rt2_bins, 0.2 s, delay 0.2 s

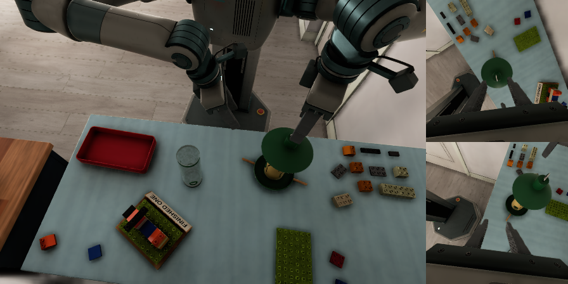R 485 93 188, -13 39 -91, 95 31 0, 52. L 541 253 287, 0 0 -100, 98 -22 0, 59. Camera 868 135 725, -47 -12 -87, -26 97 1

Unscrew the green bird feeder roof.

0 137 134 106 137 128 100 157 129 128 128 128 127 48 137
